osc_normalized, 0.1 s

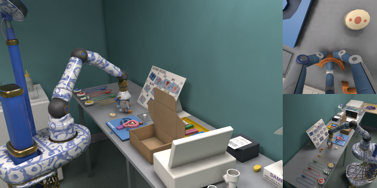R 552 51 911, 1 0 -100, 24 97 0, 17, tips 0 -16 147, 14 8 147, -15 8 147. Base. Camera -518 -1344 1657, 62 71 -34, 74 -67 -5

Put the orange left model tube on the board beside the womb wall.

[0.000, 0.000, 0.000, 0.000, 0.000, 0.000, 0.98, 0.000, 0.023, -0.011, -0.022, -0.015, -0.010, 0.027, -0.014, -0.010, 0.000, 0.000, 0.000]
